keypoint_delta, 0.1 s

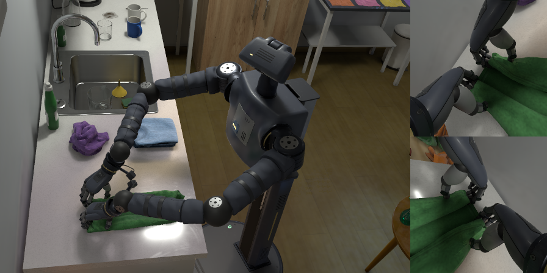R -244 1418 1172, -1 100 -1, -76 -1 -65, 51, tips 15 15 124, 21 81 125, 4 82 125, -13 79 122, -28 80 109. L -225 1417 1073, -2 100 0, 94 2 -34, 50, tips 15 -16 124, 21 -80 125, 4 -82 124, -13 -79 122, -28 -80 110. Base. Camera 1434, 7 66 74, 99 -11 0

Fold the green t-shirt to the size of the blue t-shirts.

R499507499480499484524501521t501520497i499488499m500493500r500496500l500497500 L499507499475500511532502491t502480496i500512499m500509500r500505500l500503500 B500500500
